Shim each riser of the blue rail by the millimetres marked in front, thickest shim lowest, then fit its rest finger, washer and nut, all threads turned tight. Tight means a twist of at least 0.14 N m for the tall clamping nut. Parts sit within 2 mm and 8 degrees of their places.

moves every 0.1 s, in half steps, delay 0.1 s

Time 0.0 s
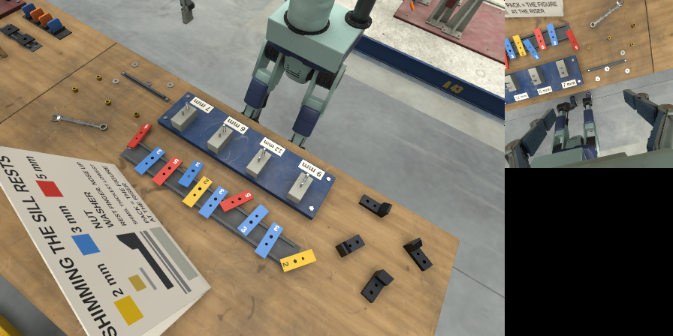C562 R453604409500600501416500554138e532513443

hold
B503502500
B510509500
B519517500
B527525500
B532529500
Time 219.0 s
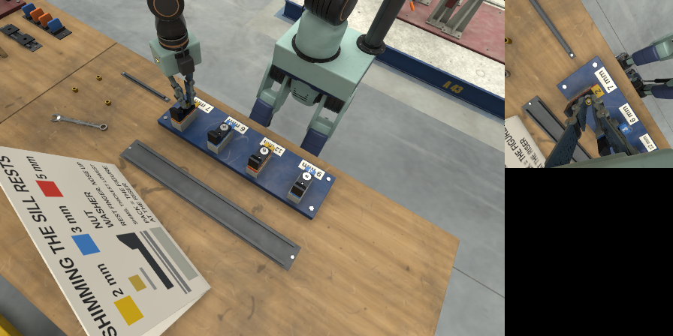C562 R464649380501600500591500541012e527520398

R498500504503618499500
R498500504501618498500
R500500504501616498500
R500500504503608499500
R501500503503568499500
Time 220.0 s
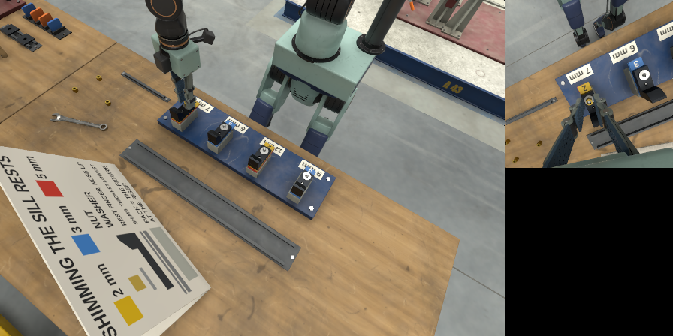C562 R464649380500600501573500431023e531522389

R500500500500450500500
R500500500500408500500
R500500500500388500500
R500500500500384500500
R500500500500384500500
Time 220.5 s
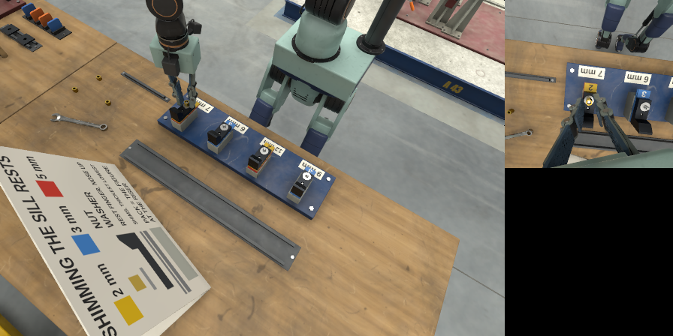C562 R464649380500600501599500514023e528520395

R500500500500384500500
R500500500500384500500
R500500500500384500500
R500500500500384500500
R500500500500384500500
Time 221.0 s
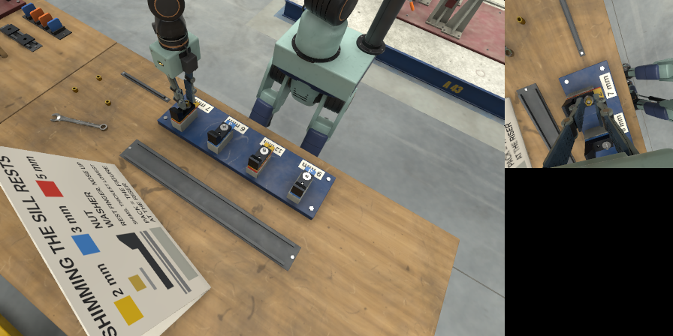C562 R464649380500600501543499590023e525519401

R500500500500384500500
R500500500500384500500
R500500500500384500500
R500500500500384500500
R500500500500384500500
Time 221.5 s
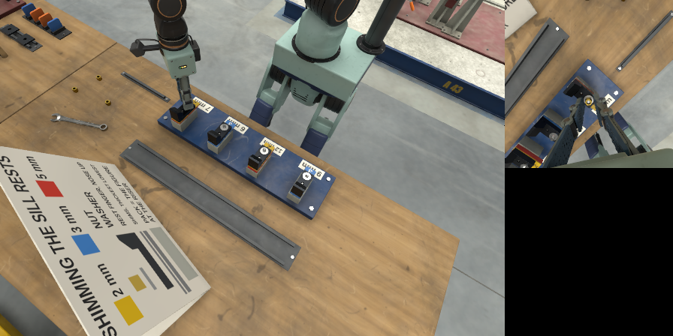C562 R464649380500600501440500580023e523519407

R500500500500384500500
R500500500500384500500
R502500501500384500500
R502500501500384500500
R500500500500384500500
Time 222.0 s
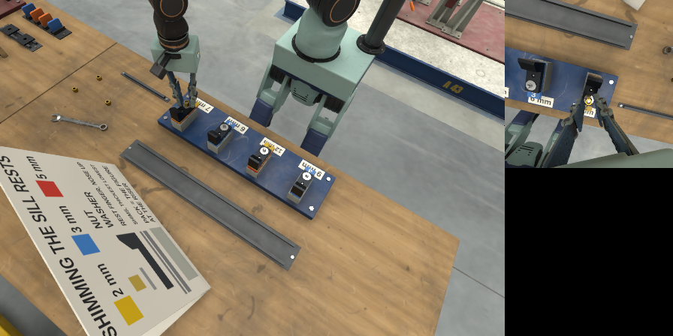C562 R464649380500600500401500484023e520518412

R500500500500384500500
R500500500502384501500
R500500500502384501500
R500500500501392498500
R497500501500432500500
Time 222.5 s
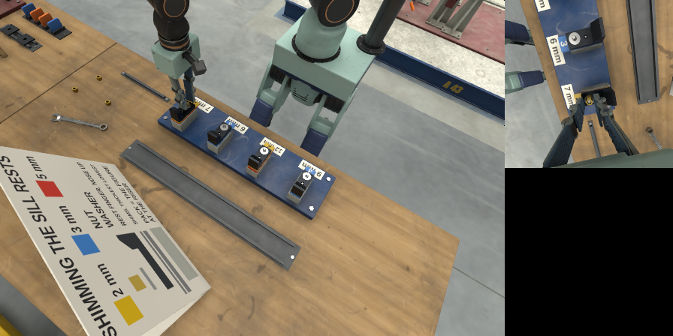C562 R464649380500600501467501406023e517519418

R500500500500476500500
hold
R500500500
R499500502500502500484
hold
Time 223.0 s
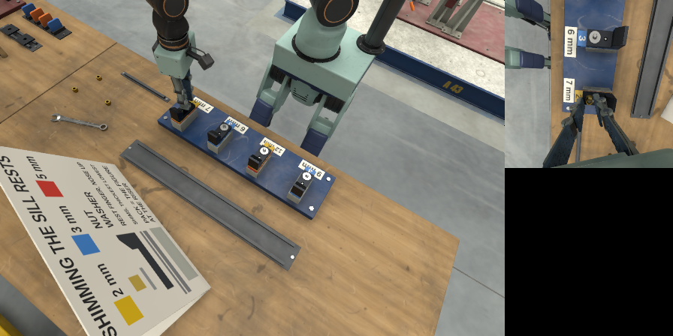C562 R464649380500600501477501403022e517519418

R500500500
hold
hold
hold
R501500503500508500500
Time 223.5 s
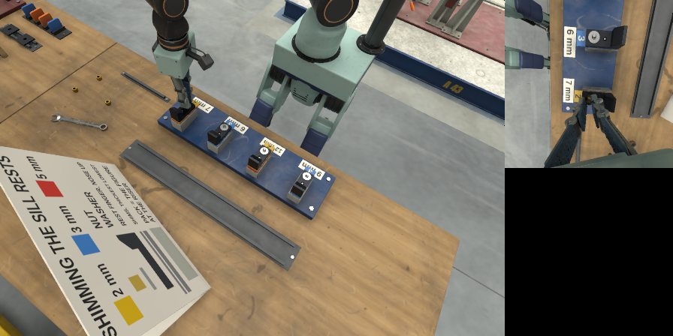C562 R464649380500600501477501403012e517519418

R501500503500548500500
R501500503500592500500
R501500503500614500500
R499500502500620500500
R499500502500622500500
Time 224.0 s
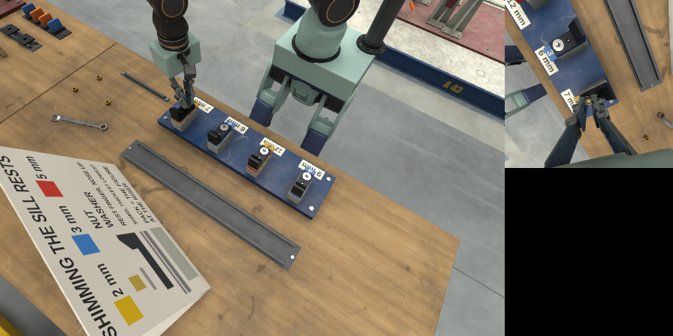C562 R464649380500600501415501448012e519519414

R499500502500620500500
R499500502500618500500
R499500502500618500500
R499500502500620500500
R499500502500618500500
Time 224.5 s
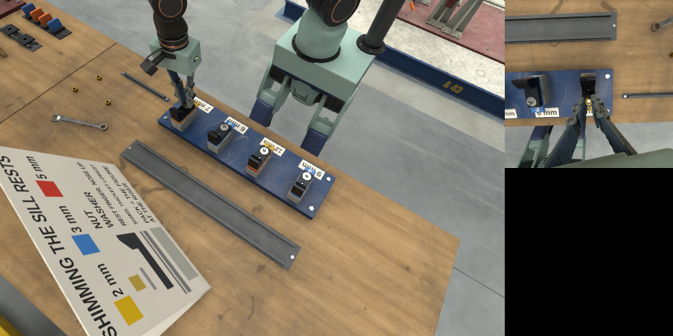C562 R464649380501600500416500554012e522519408

R499500502500618500500
R499500502500618500500
R499500502500620500500
R499500502500620500500
R499500502500618500500
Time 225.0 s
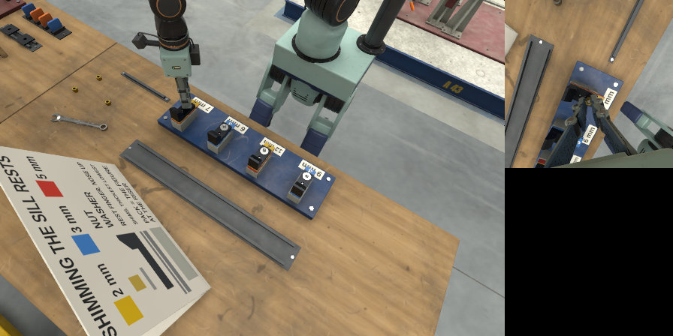C562 R464649380500600500511500599012e525519403

R499500502500618500500
R499500502500620500500
R499500502500618500500
R499500502500606500500
R499500502500592500500
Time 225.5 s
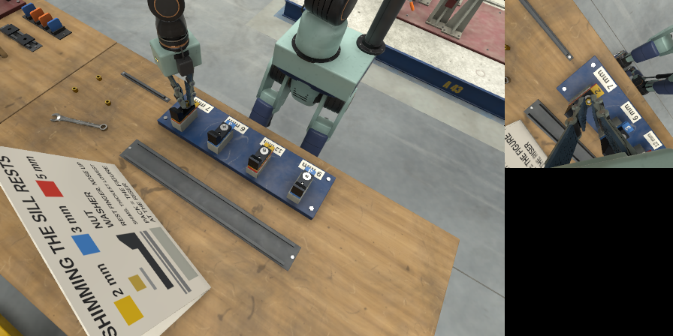C562 R464649380500600500592500538012e528520397

R499500502501572498500
R499500502500552500500
R499500502500528500500
hold
hold
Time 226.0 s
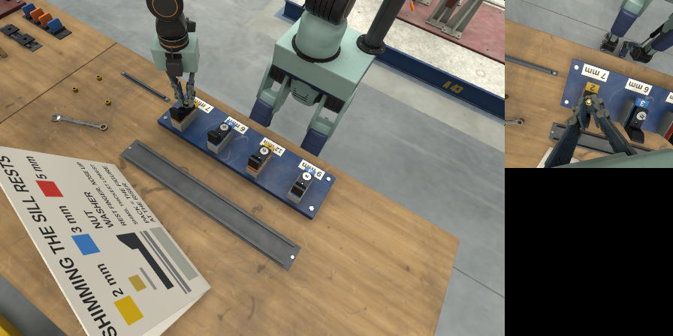C562 R464649380500600500600500500012e529521394

R499500502500502500512
hold
hold
hold
R500498500
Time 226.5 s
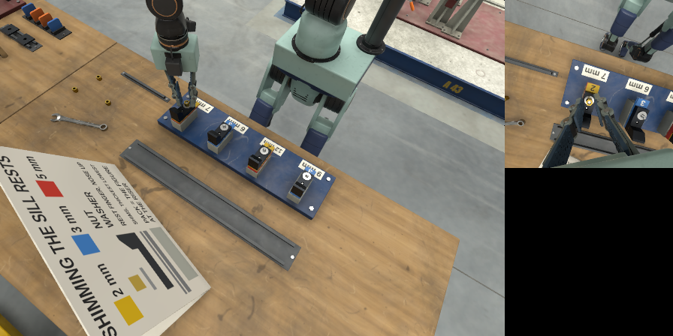C562 R464649380500600500600500499024e529521394

R497488501
R491478505500496500500
R470474514500486500500
R446476525500474500500
R421494538500462500500
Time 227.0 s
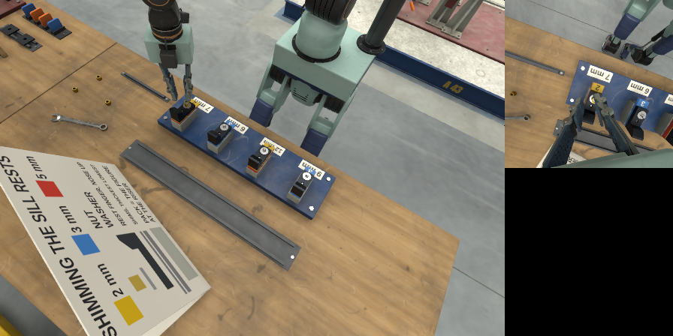C562 R458644383500600500600500509024e527520396

R402512547500454500500
R393524553500450500500
R393528553500450500500
R393528553499450502500
R394528551499450502500
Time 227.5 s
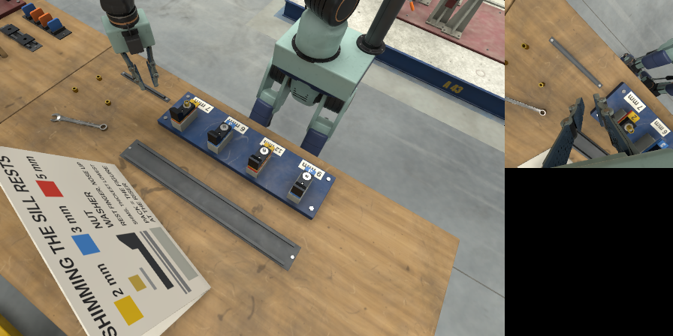C562 R430650397502600500586498552024e504533398

R393528553501450503500
R394528551500450504500
R393528553498448504500
R394528551499450502500
R400528547499454502500
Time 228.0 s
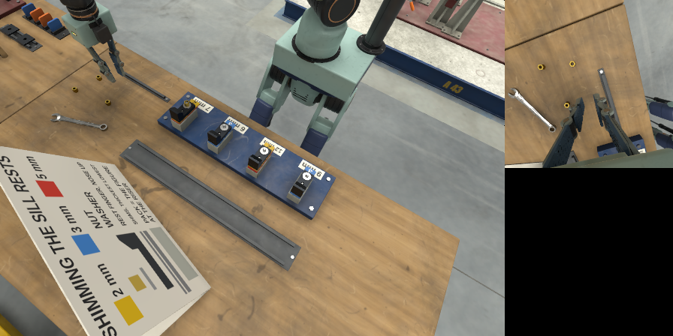C562 R402657411502600500553499585024e482553409

R411528541499458502500
R437522530498470504500
R464516518500484504500
R484506506501492503500
R494502500
